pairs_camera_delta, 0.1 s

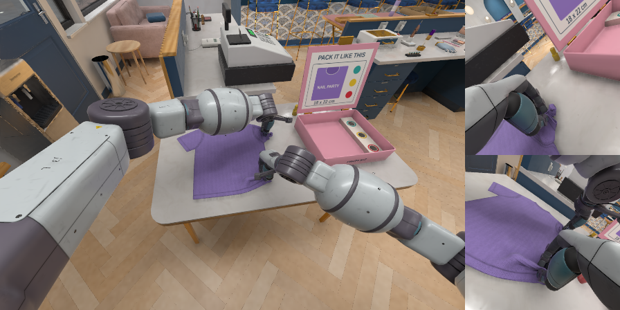R 132 83 716, 0 64 77, -13 -76 64, 5, tips 22 49 151, 30 73 153, 6 75 153. L 163 -112 880, 0 63 77, -25 75 -61, 2, tips 23 -50 150, 30 -71 153, 6 -74 153. Base. Head -5 50. Camera 623, 0 -64 -77

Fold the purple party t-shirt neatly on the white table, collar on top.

R: position x=+0 y=+1 z=+1 rotation rx=-0.1 ry=+0.0 rz=+0.0 grip=+5 thumb thumb_x=-1 thumb_y=-4 thumb_z=+1 index index_x=+0 index_y=+1 index_z=+1 middle middle_x=+0 middle_y=+0 middle_z=+1 | L: position x=+0 y=+0 z=+1 grip=+6 thumb thumb_x=-1 thumb_y=+5 thumb_z=+2 index index_x=+0 index_y=-1 index_z=+1 middle middle_x=+0 middle_y=-1 middle_z=+1 | base forward=+0 left=+0 turn_left=+0.0 | head pan=+0.1 tilt=+0.0
